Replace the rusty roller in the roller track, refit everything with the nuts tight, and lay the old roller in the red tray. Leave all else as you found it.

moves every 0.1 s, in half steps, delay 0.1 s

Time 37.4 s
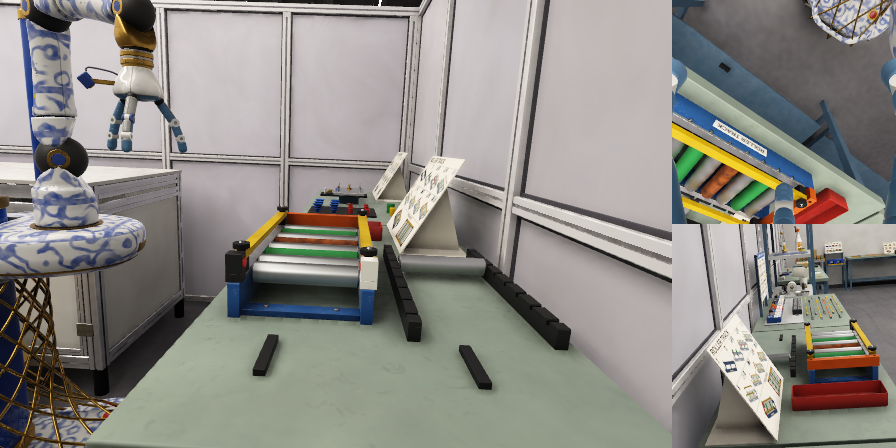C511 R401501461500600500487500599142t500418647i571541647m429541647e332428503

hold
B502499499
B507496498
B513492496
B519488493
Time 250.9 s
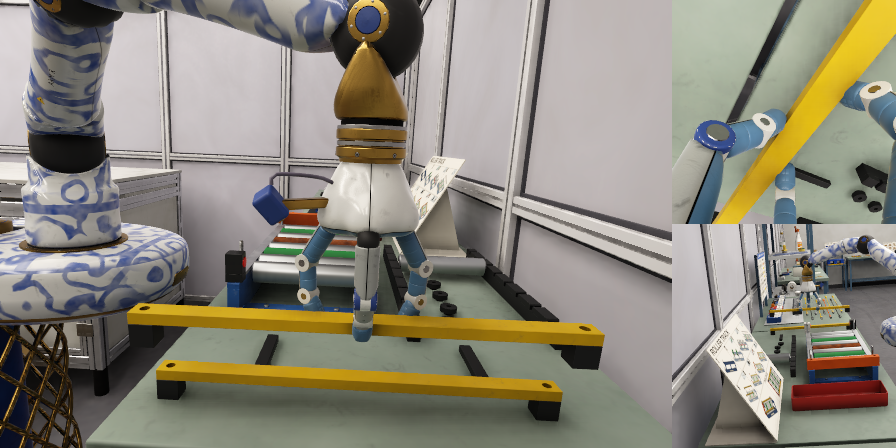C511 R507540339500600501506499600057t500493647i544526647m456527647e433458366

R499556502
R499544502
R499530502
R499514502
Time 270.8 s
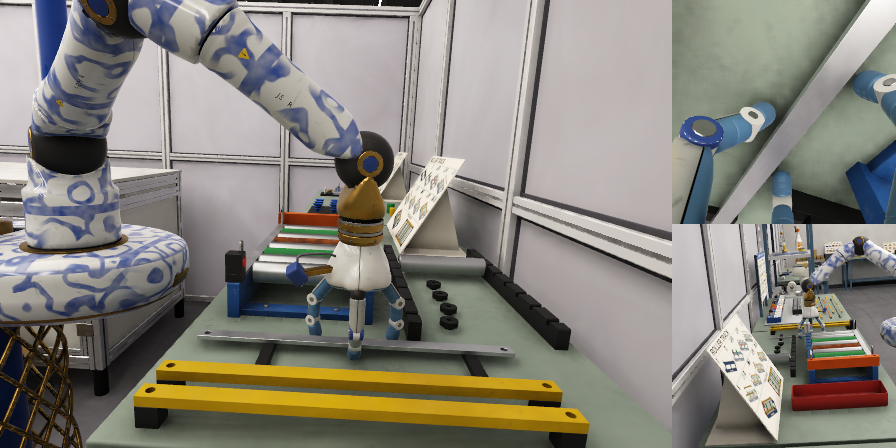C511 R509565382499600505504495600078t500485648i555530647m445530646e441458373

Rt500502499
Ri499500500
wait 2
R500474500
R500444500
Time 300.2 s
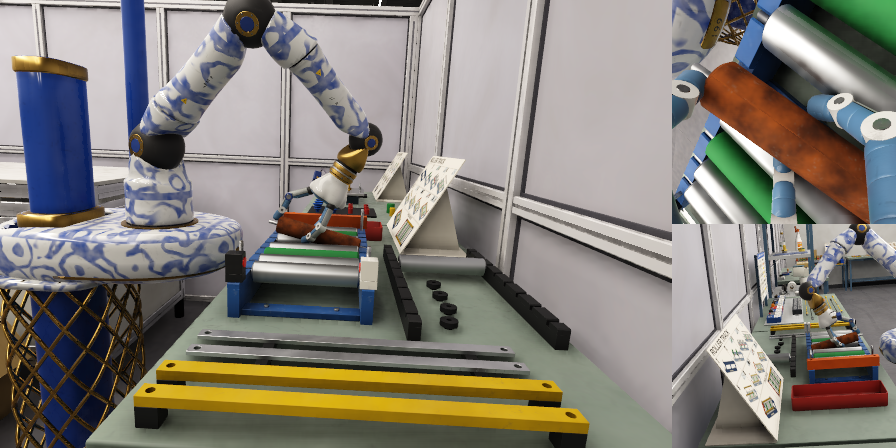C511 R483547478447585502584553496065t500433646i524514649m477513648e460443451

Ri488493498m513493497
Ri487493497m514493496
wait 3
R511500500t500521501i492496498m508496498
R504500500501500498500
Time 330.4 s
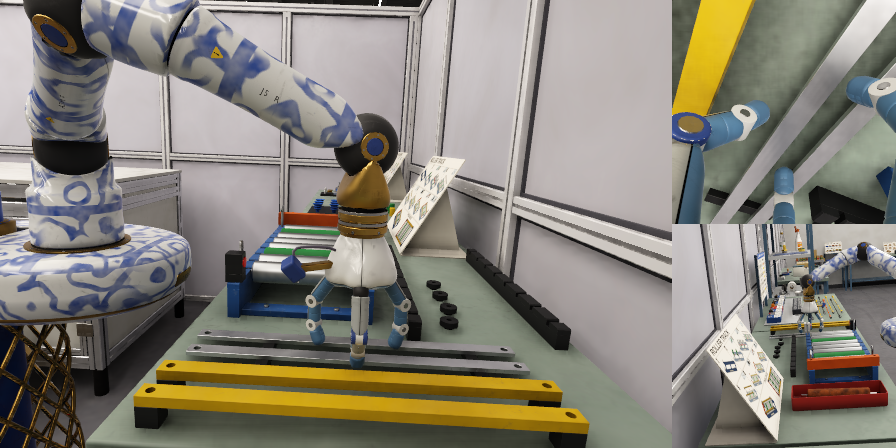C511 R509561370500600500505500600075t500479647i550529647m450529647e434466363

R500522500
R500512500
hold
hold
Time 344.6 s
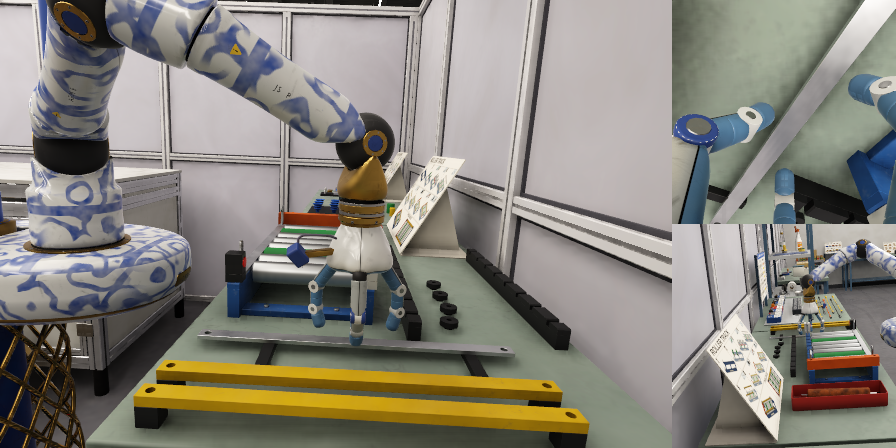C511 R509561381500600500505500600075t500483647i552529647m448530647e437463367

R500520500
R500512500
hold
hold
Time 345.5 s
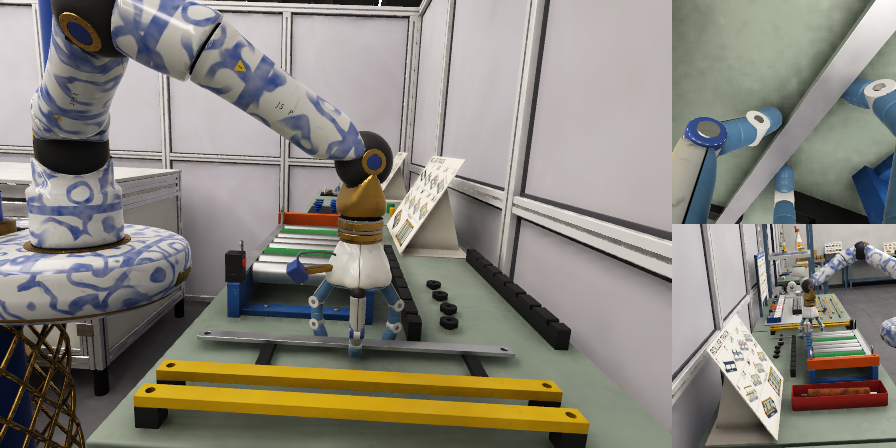C511 R509565381500600500505500600062t500491646i547527647m453527647e438465367

Rt500509497
Rt500509497i498498500m502498500
Rt500510496i498496499m502496499
Rt500510495i498493499m502493499
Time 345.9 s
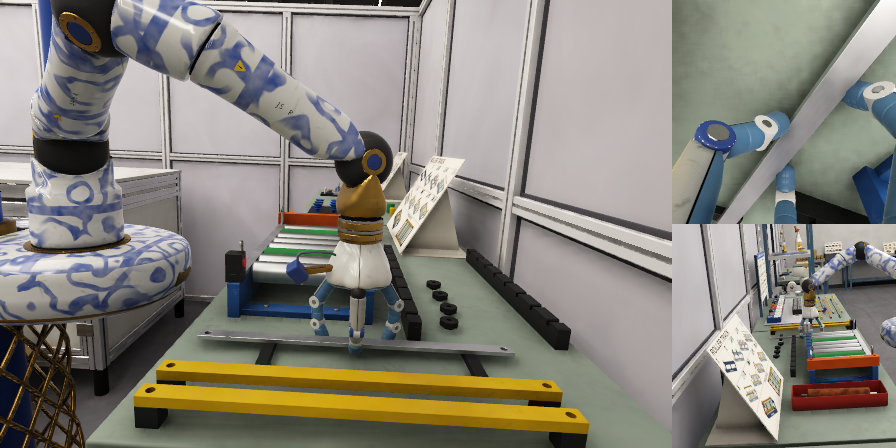C511 R509565381500600500505500600058t500496645i546529647m454529647e438465367

Rt500510494i498491499m502491499
Rt500510493i497490500m503490500
hold
R500496500
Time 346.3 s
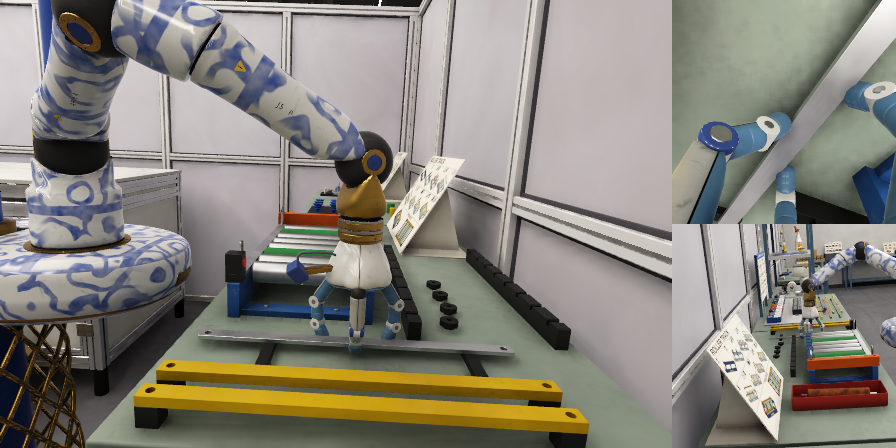C511 R509565381500600500505500600058t500497645i546528646m454528646e438465367

R500488500
R498476499
R498462499
R500448500e484480502
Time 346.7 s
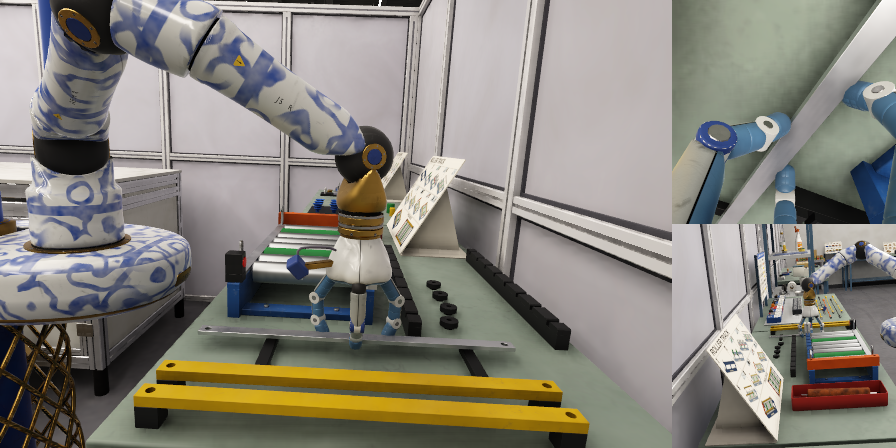C511 R509563381500600500505500600057t500497644i546528646m454528646e438463367

R502436501
R500426500
R498418499
R499416504
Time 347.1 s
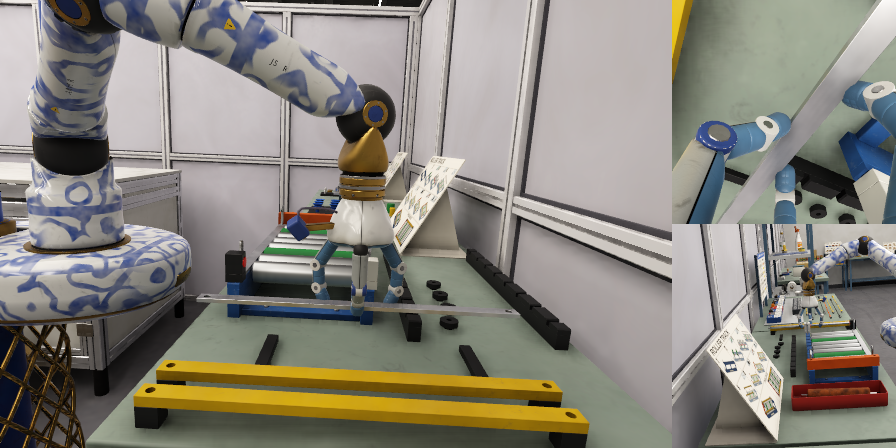C511 R509549381500600500505500600057t500497644i545528647m454528647e434457369

R501420518502508501500
R503428536502518501500e495472524
R505450558499530502500e505474530
R505474578499538502500
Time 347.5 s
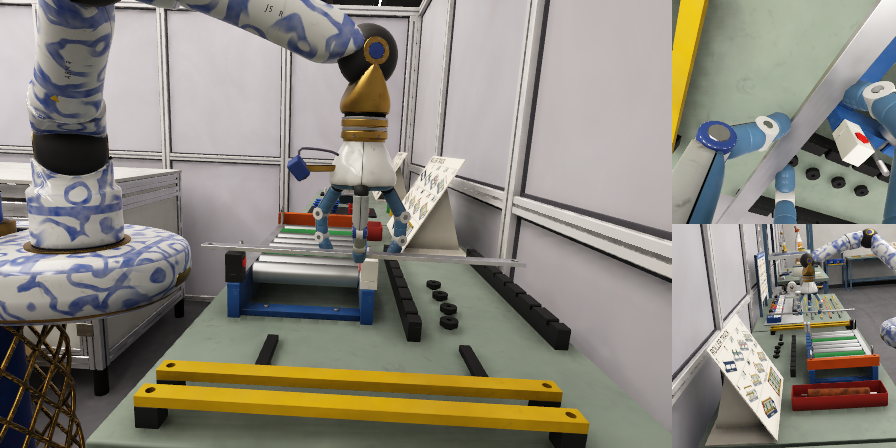C511 R509532385500600500511500599057t500497644i546528647m454528647e431450373

R507492589502544501500
R506500591502546501500
R505502588502544501500
R505500588500544500500
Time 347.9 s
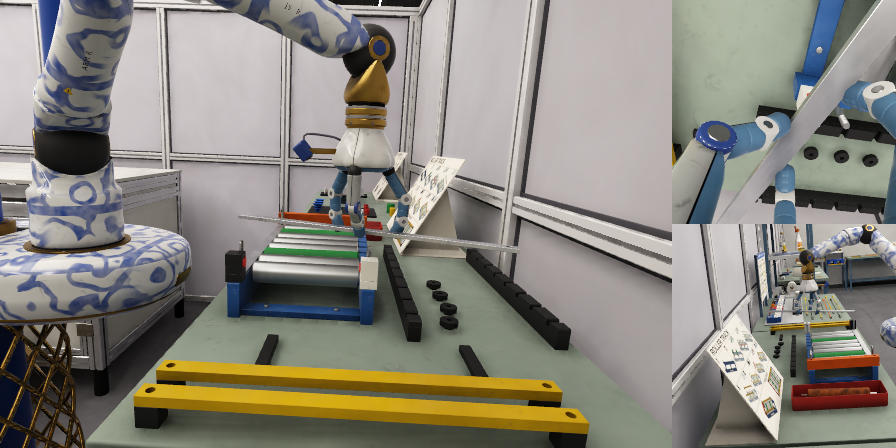C511 R511529403500600500542500591057t500497644i546528647m454528647e435444383

R505500590500546500500e523492544
R505502590502544501500
R506502587502544501500
R506500591503546499500
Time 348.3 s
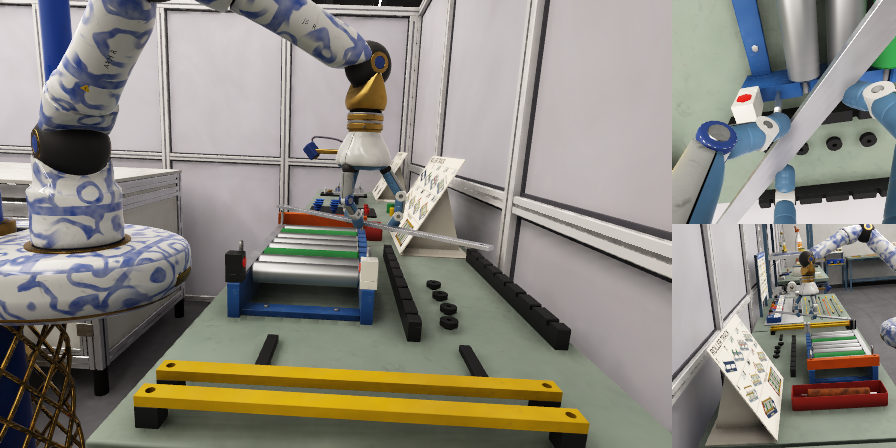C511 R512529423500600500570501571057t500497644i546528647m454528647e441442393

R505500590501544498500
R505500588500544500500
R505502588502546501500
R506502591503546499500e525510549
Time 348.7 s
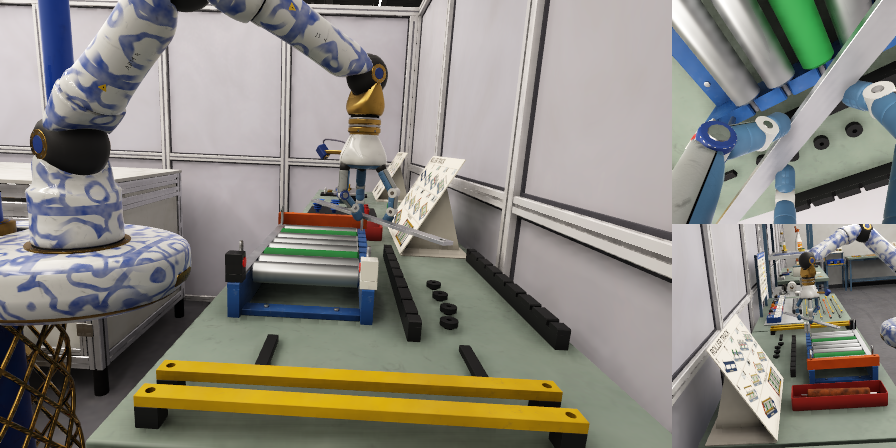C511 R514530442500600499590501543057t500497644i546528647m454528647e446442406

R504500586501542498500
R505500579500540500500
R504504571502536501500
R503510557503530499500
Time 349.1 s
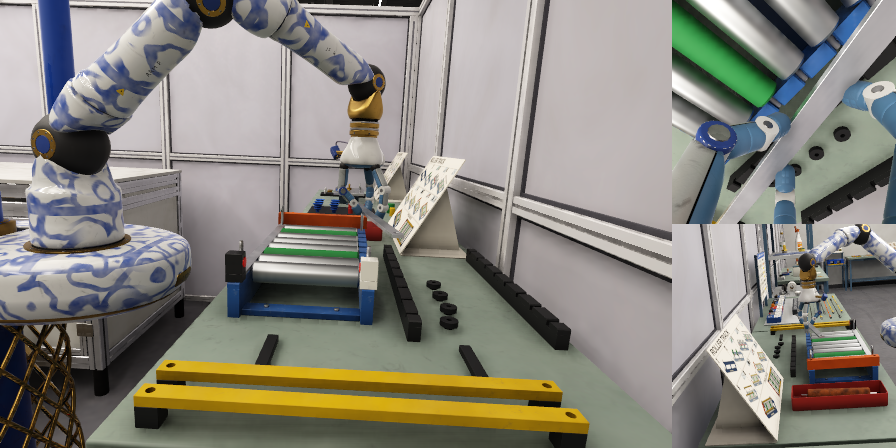C511 R515530461500600499599500511057t500497644i546528647m454528647e451444417

R502516533501518498500
R500520515
R500514504
R500504500
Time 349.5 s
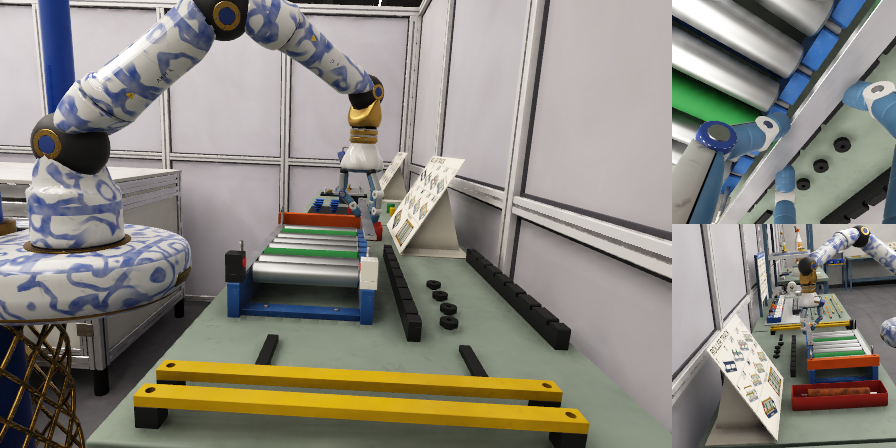C511 R516534470500600500600500496057t500497644i546528647m454528647e454447423

hold
hold
R500502500500502500500
R500506500498502499500
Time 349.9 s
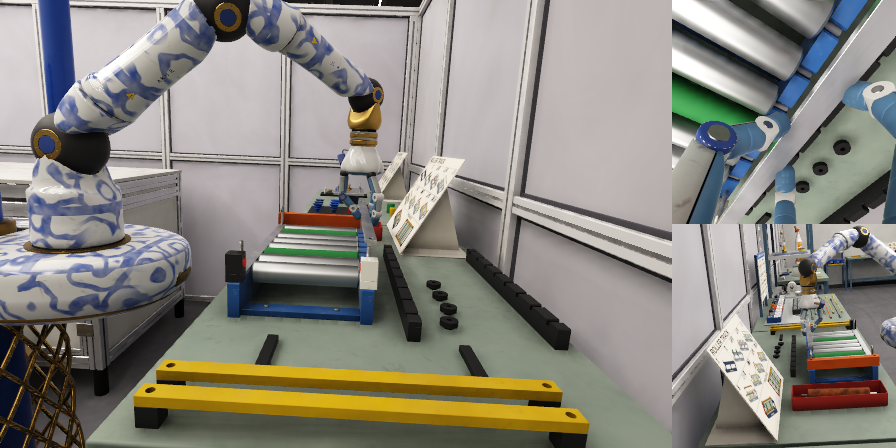C511 R516535470500600500600500496057t500497644i546528647m454528647e454447423

R500508500
R500508500498502499500
hold
R500500500
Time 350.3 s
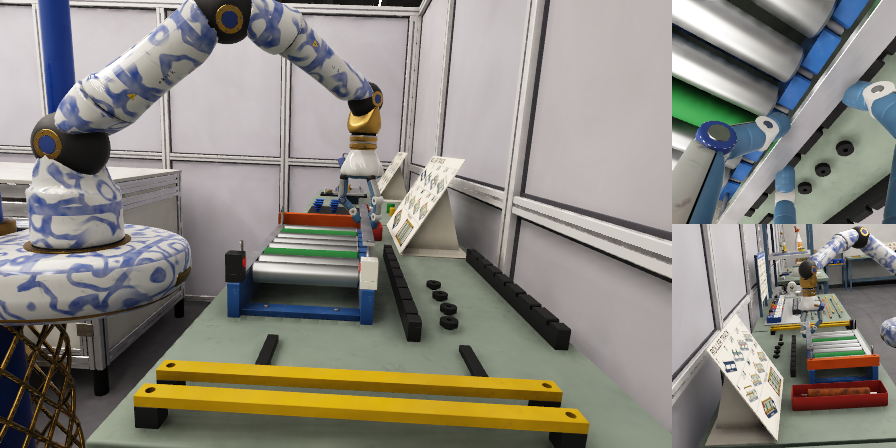C511 R516537470500600499600500494057t500497644i546528647m454528647e454447424

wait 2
R500502500500498500500
R500506500
R501508498
R501506498
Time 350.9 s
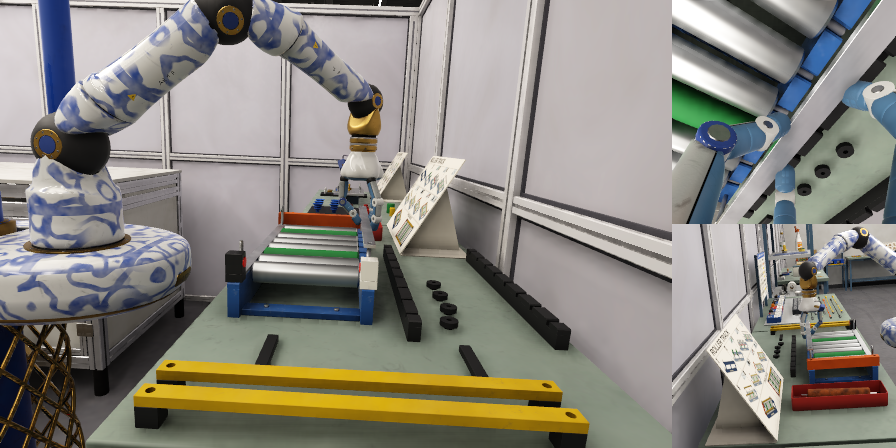C511 R516538470500600499600500495057t500497644i546528647m454528647e455448424

R500506500
R498506499
R498504499
hold
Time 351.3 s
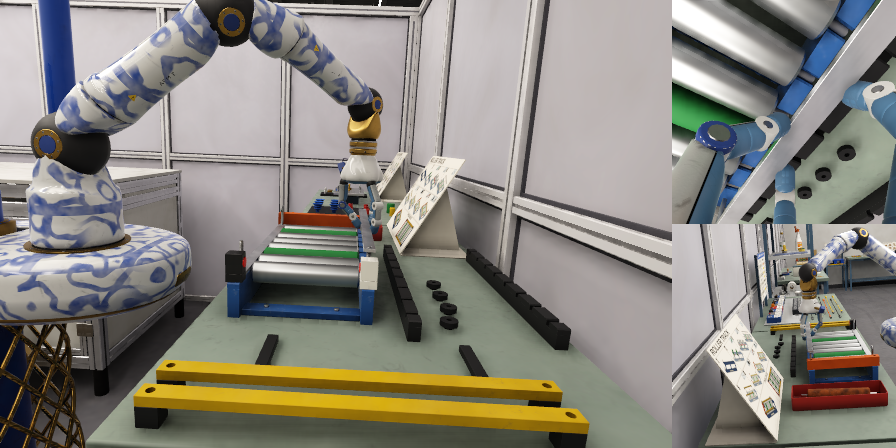C511 R516539470500600499600500495057t500497644i546528647m454528647e455448424

hold
R500514500
R500530500
R500536500e514518497
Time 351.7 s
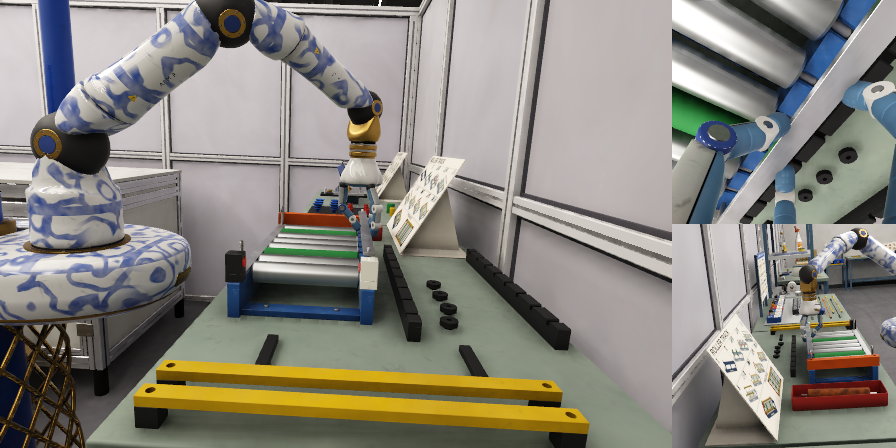C511 R516542470500600498600500495057t500497644i546528647m454528647e456449424

R500534500
R500530500500500500500
R499524502
R497518501
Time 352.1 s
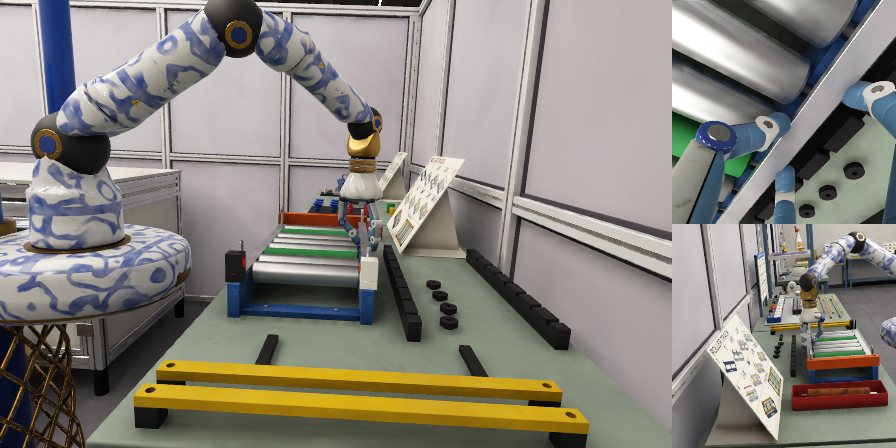C511 R516549470500600498600500495057t500497644i546528647m454528647e458452424

R500514500
R501506498
hold
hold
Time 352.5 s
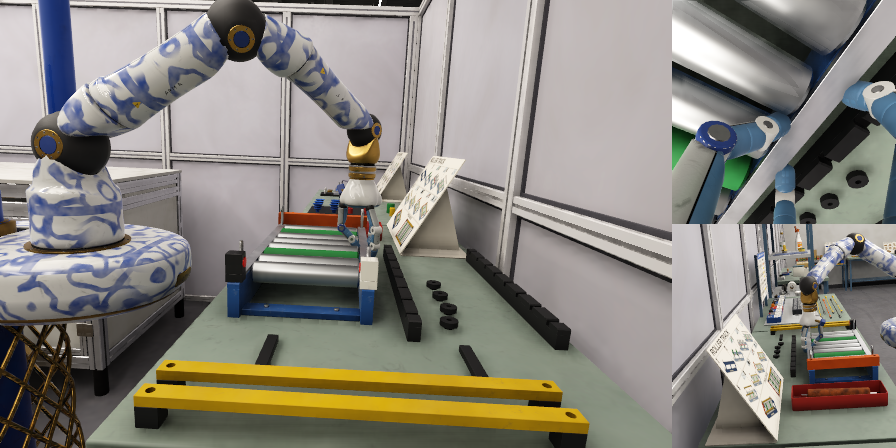C511 R516552470500600498600500495057t500497644i546528647m454528647e459454425

hold
Rt500492502i506504500m494504500
Rt500495499i508505499m492505499
Rt500495499i509505499m491505499
R500500500t500495499
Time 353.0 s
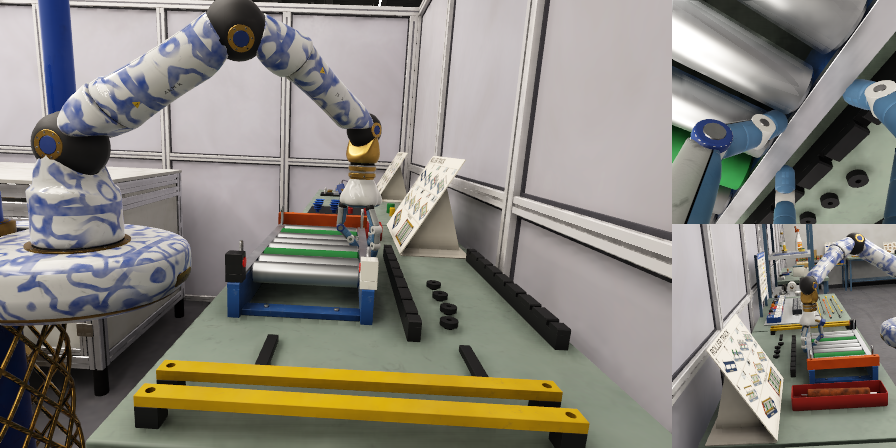C511 R516552470500600498600500495065t500493645i549530647m451530647e459454424

Rt500491502i501500500m499500500
Rt500492503i498498501m502498501
hold
hold
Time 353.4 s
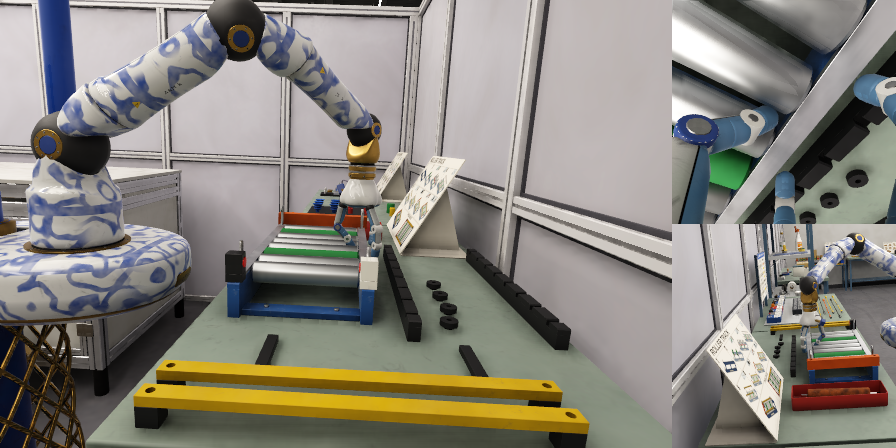C511 R516552470500600498600500495077t500485645i553532646m446532646e459454424

Rt500498501m501499500
Rt500498502
Rt500497502
hold
